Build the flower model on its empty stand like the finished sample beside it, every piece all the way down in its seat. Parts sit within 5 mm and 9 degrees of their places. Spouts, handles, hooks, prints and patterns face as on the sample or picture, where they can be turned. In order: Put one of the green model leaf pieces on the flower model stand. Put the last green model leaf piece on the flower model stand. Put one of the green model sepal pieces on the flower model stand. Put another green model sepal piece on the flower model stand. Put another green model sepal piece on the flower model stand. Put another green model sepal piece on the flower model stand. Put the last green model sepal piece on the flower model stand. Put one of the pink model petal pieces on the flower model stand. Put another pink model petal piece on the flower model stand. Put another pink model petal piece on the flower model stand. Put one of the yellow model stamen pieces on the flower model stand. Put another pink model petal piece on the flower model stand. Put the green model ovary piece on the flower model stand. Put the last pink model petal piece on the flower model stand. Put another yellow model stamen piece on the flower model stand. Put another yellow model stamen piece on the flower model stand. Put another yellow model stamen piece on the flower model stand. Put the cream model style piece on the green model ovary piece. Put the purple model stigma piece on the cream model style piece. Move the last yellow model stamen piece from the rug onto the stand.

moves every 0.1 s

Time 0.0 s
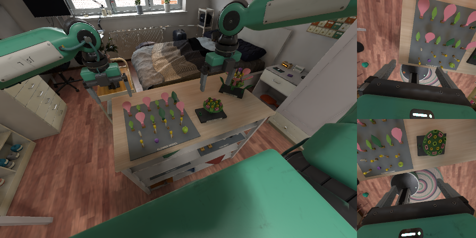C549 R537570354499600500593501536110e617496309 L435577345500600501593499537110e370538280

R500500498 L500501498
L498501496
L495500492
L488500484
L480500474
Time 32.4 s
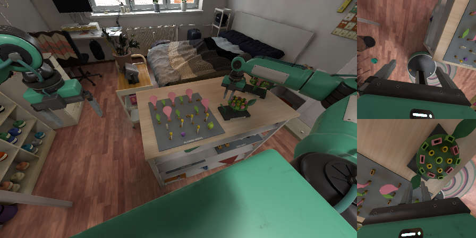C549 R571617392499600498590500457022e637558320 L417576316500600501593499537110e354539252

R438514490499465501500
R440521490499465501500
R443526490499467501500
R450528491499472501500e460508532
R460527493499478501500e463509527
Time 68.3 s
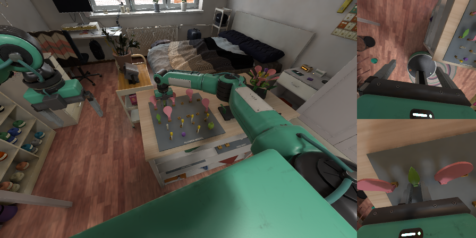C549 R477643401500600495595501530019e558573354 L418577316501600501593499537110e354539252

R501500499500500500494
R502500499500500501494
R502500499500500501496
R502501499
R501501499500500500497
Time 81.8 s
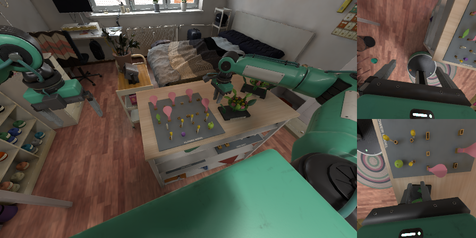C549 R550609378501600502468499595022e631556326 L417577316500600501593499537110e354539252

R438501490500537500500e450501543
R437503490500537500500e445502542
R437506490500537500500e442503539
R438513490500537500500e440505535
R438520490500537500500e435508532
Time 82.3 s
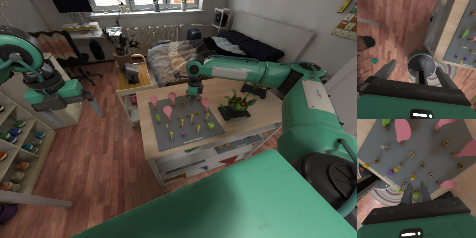C549 R516612373502600500535500594022e607557344 L418577316500600501593499537110e354539252

R438527490500538500500
R438532489500537500500
R441533490500535501500
R446533491500532501500e439520511
R455529492500527501500e444517507
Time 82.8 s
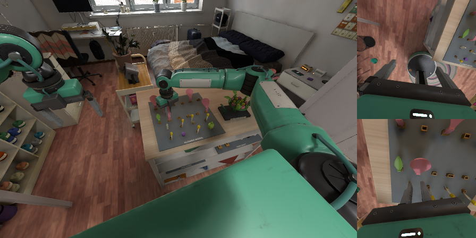C549 R484628368502600497585500553022e577566353 L418577316500600501593499537110e354539252

R464524494500522501500e455516503
R476520496500516501500e465514501
R486514498500510501500
R494509498
R499505499
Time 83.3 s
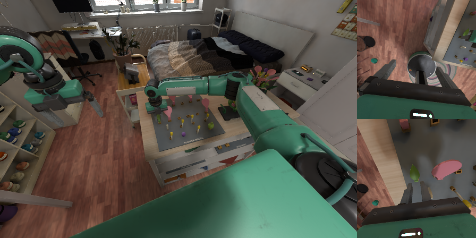C549 R471637366500600495595501530022e565571354 L418577316500600501593499537110e355539252

hold
hold
hold
R501501499500501500500
hold
R502504499500500500500
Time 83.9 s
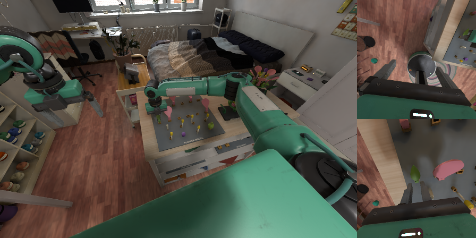C549 R471638366500600495596501529022e565572354 L418577316501600501593499537110e354539252

R504507499
R504511498
R503512498499500501500
R501510499
R501506499
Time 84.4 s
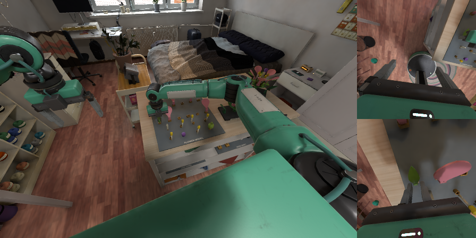C549 R471643365500600494596502530022e565574354 L418577316501600501593499537110e354539252

R501503499
hold
R502501500500500500494
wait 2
R501500499
hold
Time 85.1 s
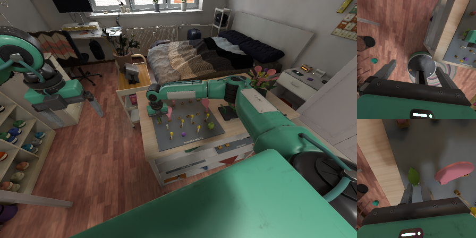C549 R471643365500600494596502530022e565575354 L418577316501600501593499537110e354539252

hold
R502500499501500500494
hold
R501501499500500500497
R501501500
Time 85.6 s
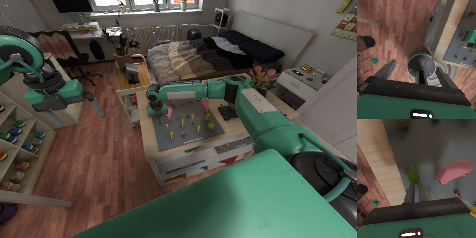C549 R471643365500600495595502530011e565575354 L418577316501600501593499537110e354539252

R501500500500500500497
R502500500500500500497
R502501500500500500497
R501501500500500500497
R501501500500500500497
R501500500500500500497
R502499500500500500497
R502496500500500500497
R502489500500500500497
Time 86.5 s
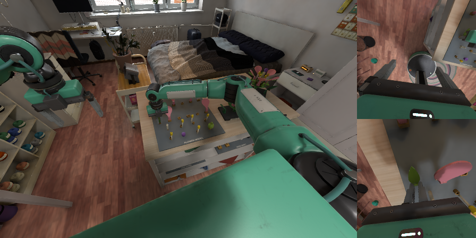C549 R472642365500600494595501530010e565574354 L418577316501600501593499537110e355539252

R503481500501501501497
R509471500501504501500e499484503
R517464501500509500497
R531458504500517500497
R544458506500524500497
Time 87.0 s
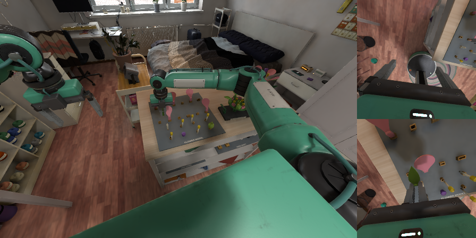C549 R481623367499600496599502511010e574566354 L418577316501600501593499537110e355539252

R555461508500530500497
R562467509500534500497e547484489
R565478509500536500497e548488485
R565488509500536500500e548494481
R566496509500537500500e544496479
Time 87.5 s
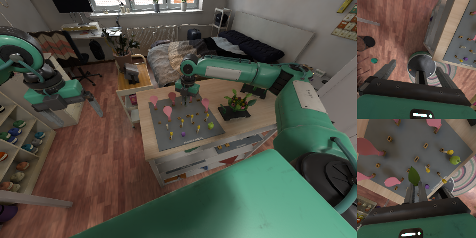C549 R513611372496600497586502450010e604559345 L418577316501600501593499537110e354539252

R566500510500537500500
R566501510500536499497
R566500510500536499500
R566501509500536499500
R566501509500536499500
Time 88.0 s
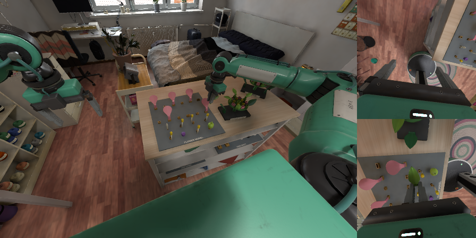C549 R548610378496600500535502406010e629558328 L417576316501600501593499537110e354539252

R567502509500536499500e525496474
R566502509500536499500
R566501509500537499497
R565502509500536499500
R563504509499534499500
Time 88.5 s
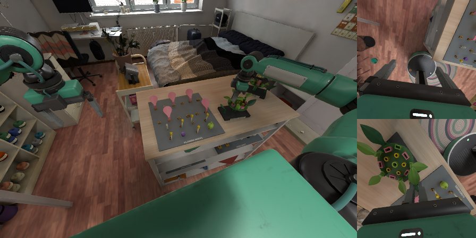C549 R582611383497600501469501405010e644557310 L417577316501600501593499537110e354539252

R559508508499532499500
R550511506500527499500
R539513505500521499500
R527513503500515500500
R518511502500509500500
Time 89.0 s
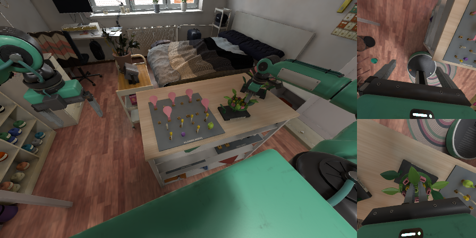C549 R603616387498600501433499425010e648557302 L417577316501600501593499537110e354539252

R510509500500504500500
R505506500
hold
R501502499
hold
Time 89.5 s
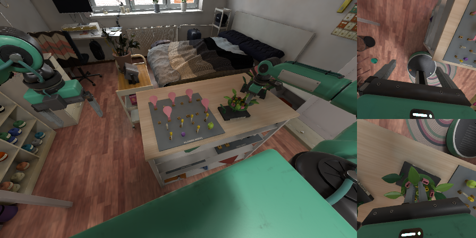C549 R605618387498600501432499427010e649557301 L417577316501600501593499537110e354539252

hold
R501501500500501500500
hold
hold
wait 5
R502502499500499499500
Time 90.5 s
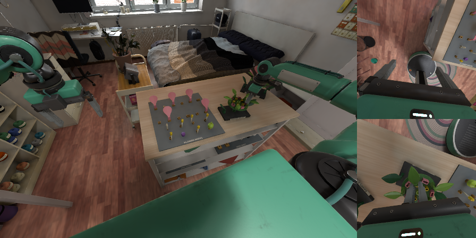C549 R605618387498600501431500427010e649557301 L417577316501600501593499537110e354539252

R502503499
hold
R502504499
R502507499
R502509499
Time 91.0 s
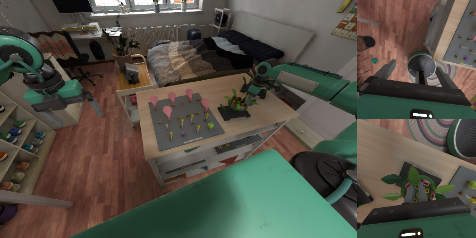C549 R605620387499600501432500427010e649557301 L417577316501600501593499537110e354539252

hold
hold
hold
R501506500500500500490
R501511499
R501513499
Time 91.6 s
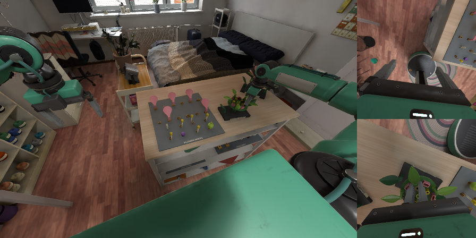C549 R605622387500600501432500427010e648558302 L417577316501600501593499537110e354539252

R501513499
hold
R502511499
hold
hold
R501507499
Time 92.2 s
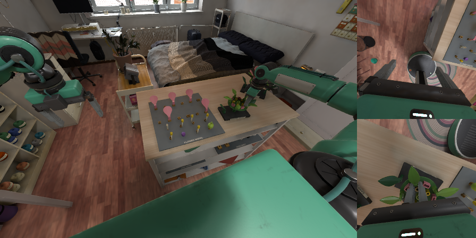C549 R605623387500600501432500427010e649558303 L417577317501600501593499537110e354539253

R501503499500500500512
R501502499
hold
R501500499
hold
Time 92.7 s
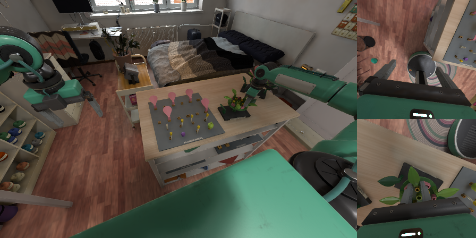C549 R605623387500600501432500427022e648558302 L417577316501600501593499537110e354539252

hold
hold
hold
R501499499
R501496499
R501489500
